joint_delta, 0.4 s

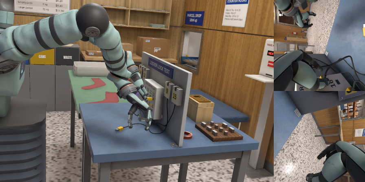R joints 115 55 -128 110 -142 94 -113, 493 -310 973, -22 -48 -85, 90 -43 0, 27, tips 13 12 104, 13 67 105, 5 36 62. L joints 102 33 -99 78 99 -26 -22, 597 -57 997, 53 0 -85, 0 100 0, 11, tips 13 -23 104, 13 -56 106, 6 -37 62. Torso joints 269. Base. Camera 209 -1124 1338, 30 92 -27, 95 -29 8

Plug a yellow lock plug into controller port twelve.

R500500500500500500500501t500500500i500500500m500500499 L498501501500500501497489t499491501i501511500m500500500 B500500500
